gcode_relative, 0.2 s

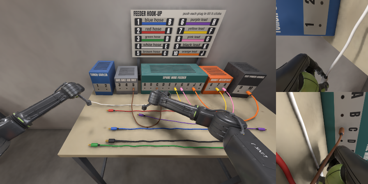R 627 -202 13, 5 -71 -71, 100 6 1, 6, tips 15 32 124, 16 61 126, 6 43 74, -10 41 66, -22 39 59. L 630 431 68, 15 69 -71, -98 20 -1, 4, tips 15 -34 124, 16 -60 125, 7 -45 63, -10 -42 56, -22 -42 51. Base. Camera 110 3 517, 79 1 -62, 1 -100 0

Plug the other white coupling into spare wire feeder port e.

T1 G91 G1 X0.0 Y0.0 Z0.0 A0.0 B0.0 C0.0 S0.0
T1 M100 (thumb) -0.4 2.7 0.1
T1 M100 (index) -0.1 -2.9 -0.6
T2 G91 G1 X0.0 Y0.0 Z0.0 A0.0 B0.0 C0.0 S0.0
